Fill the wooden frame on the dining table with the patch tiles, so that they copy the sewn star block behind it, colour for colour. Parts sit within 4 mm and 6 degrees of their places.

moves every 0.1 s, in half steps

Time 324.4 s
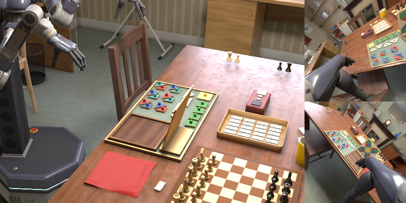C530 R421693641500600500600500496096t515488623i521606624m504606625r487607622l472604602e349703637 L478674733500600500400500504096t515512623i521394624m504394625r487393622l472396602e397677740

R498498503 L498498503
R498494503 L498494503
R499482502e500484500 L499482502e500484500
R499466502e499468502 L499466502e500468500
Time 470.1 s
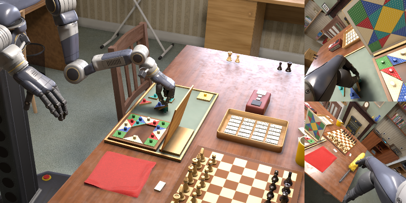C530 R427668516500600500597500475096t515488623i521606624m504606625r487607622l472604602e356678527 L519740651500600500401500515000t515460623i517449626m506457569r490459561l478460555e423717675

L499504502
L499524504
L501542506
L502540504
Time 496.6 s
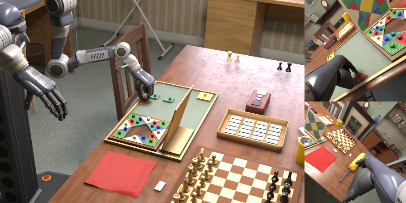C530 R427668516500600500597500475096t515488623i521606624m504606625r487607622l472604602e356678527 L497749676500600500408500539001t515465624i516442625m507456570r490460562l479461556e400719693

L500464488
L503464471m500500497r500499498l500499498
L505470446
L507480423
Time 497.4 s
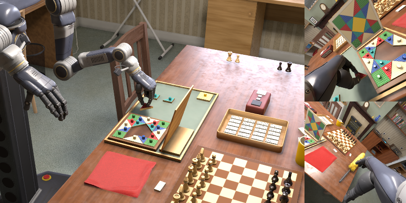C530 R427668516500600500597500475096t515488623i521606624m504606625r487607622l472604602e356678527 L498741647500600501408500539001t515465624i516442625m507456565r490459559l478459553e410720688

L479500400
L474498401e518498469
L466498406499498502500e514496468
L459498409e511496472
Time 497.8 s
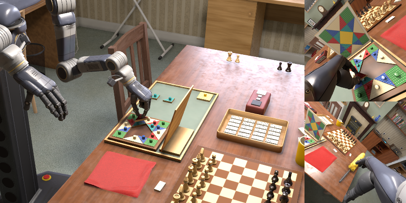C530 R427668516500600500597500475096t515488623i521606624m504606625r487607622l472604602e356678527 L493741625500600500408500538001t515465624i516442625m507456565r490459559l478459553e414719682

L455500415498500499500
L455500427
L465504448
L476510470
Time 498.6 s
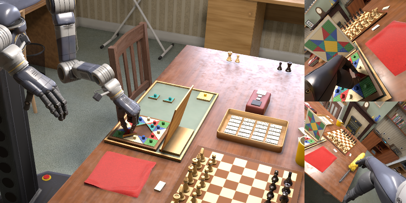C530 R427668516500600500597500475096t515488623i521606624m504606625r487607622l472604602e356678527 L483745607500600500408500538001t515465624i516442625m507456565r490459559l478459553e415719679

hold
hold
L501500503
L503500502500498500500
L503502502
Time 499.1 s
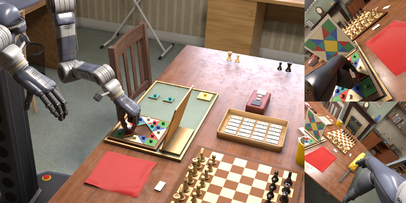C530 R427668516500600500597500475096t515488623i521606624m504606625r487607622l472604602e356678527 L483745607500600500407500537001t515465624i516442625m507456565r490459559l478459553e415719678

L501506503
L498510503
L496510502
L494508498
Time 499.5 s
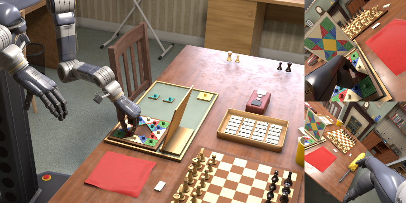C530 R427668516500600500597500475096t515488623i521606624m504606625r487607622l472604602e356678527 L483747607500600500407500537001t515465624i516442625m507456565r490459559l478459553e415719679

L495504497
hold
L499500502
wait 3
Lt500496499i500504499
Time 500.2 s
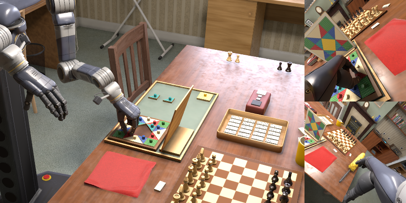C530 R427668516500600500597500475096t515488623i521606624m504606625r487607622l472604602e356678527 L482748607500600500407500537001t515465624i516442625m507456565r490459559l478459553e415719679

L499500502t500499500i500501500
Lt500501500i500499500
L499498502t500503500i500498500
L499496502t500504500i500496500
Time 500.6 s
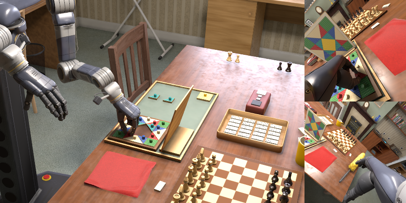C530 R427668516500600500597500475096t515488623i521606624m504606625r487607622l472604602e356678527 L483748607500600500407500537004t515467625i516440626m507456565r490459559l478459553e415719679

L499494502t500506500i499493500m500500501r500500501l500500501
L499482502m500501505r500501504l500501503
L499470504r500501505l500501504
L502476516500494500500m500500504r500501505l500500503
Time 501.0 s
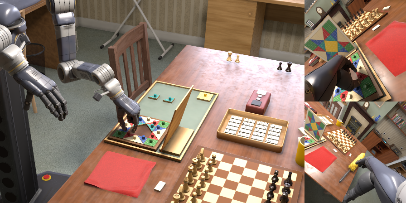C530 R427668516500600500597500475096t515488623i521606624m504606625r487607622l472604602e356678527 L483744607500600500407500537012t515472625i515434626m507457569r490460563l478460556e415719678

L509488530500486500500m499499504r500501503l500500502
L517496554500480500500r500500502l500500502
L523498575500478500500
L528498588500476500500m500500502r500500501l501500501
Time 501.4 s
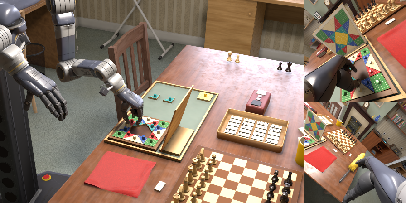C530 R427668516500600500597500475096t515488623i521606624m504606625r487607622l472604602e356678527 L487743620500600500403500522013t515473625i515433626m506456573r490460565l478460558e414719682

L530500594500476500500r500500501
L530500596500476500500l501501501
L530500596500476500500
L531498595502474501500
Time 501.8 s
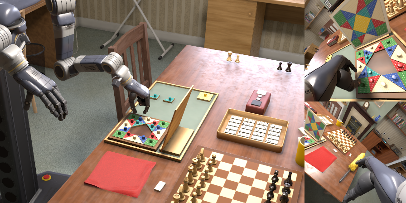C530 R427668516500600500597500475096t515488623i521606624m504606625r487607622l472604602e356678527 L494743641500600499400500504013t515473625i515433626m506457574r490460566l479461559e410720688

L531498595502474501500
L532500597500476500500
L530500596501476498500
L531498595501476498500
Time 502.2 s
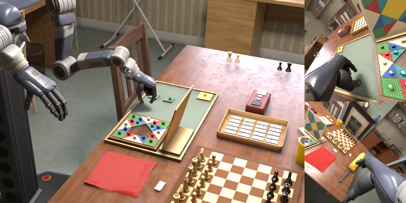C530 R427668516500600500597500475096t515488623i521606624m504606625r487607622l472604602e356678527 L501743661500600500401500485013t515473625i515433626m506457574r490460566l479461559e408720689

L531500595500476500500
L530500596500476500500
L530500594500476500500
L525508579501478498500
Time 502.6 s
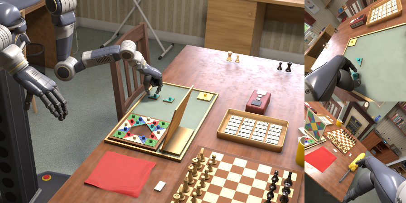C530 R427668516500600500597500475096t515488623i521606624m504606625r487607622l472604602e356678527 L507743682499600499406499467013t515473625i515433626m506457574r490460566l479461559e410720687

L518516557501484498500
L508510532500492500500
L502502511
hold
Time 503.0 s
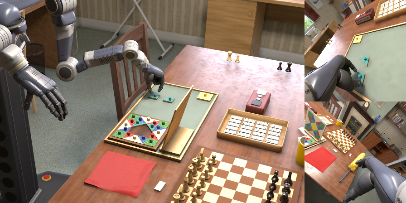C530 R427668516500600500597500475096t515488623i521606624m504606625r487607622l472604602e356678527 L509745687499600499407499462013t515473625i515433626m506457574r490460566l479461559e411720687

hold
hold
L501512503t500495500i500505500
L501524506t500494500i500506500
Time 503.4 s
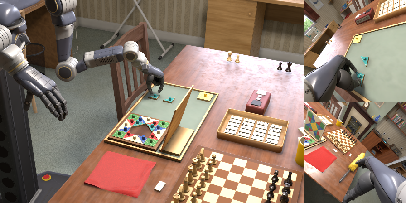C530 R427668516500600500597500475096t515488623i521606624m504606625r487607622l472604602e356678527 L509747687499600500407499462010t515471625i515435626m506457574r490460566l479461559e411720687

L499524504i501506500
L501516503t500495500i501507500
L499510502t500495500i501506500
Lt500495500i501507500
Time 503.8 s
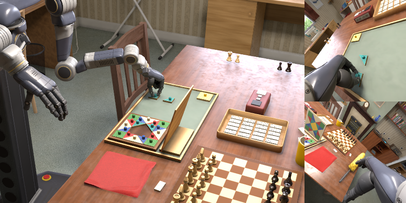C530 R427668516500600500597500475096t515488623i521606624m504606625r487607622l472604602e356678527 L510750688499600500407499462002t515466625i516441626m506456574r490460566l479461559e410720687

Lt500497499i500504499
Lt501493497i501508496m500500498r500500498l500500498
Li501508496m500500497r500500497
Lt501490497i502510497l501500497
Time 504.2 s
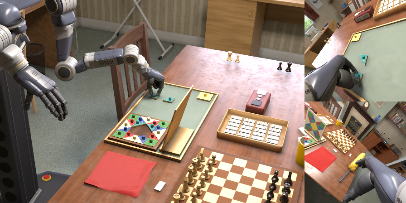C530 R427668516500600500597500475096t515488623i521606624m504606625r487607622l472604602e356678527 L510750688499600500407499462001t515465624i516443625m506456572r490460564l479461558e410720688

L499496502m500500497r500500497
L499486502m500500497r500500497l501499498
L500472500t501491498m500500497l500500498
L498464492500508500500m500500497r500500497l500500498
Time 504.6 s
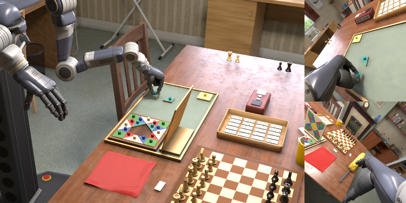C530 R427668516500600500597500475096t515488623i521606624m504606625r487607622l472604602e356678527 L510746687500600500407499463001t515465625i516443626m506456568r490460561l479460555e411720687

L496462481500520500500
L494470465500530500500m500500497r500499498l500499498
L491478451500534500500
L487488439500536500500
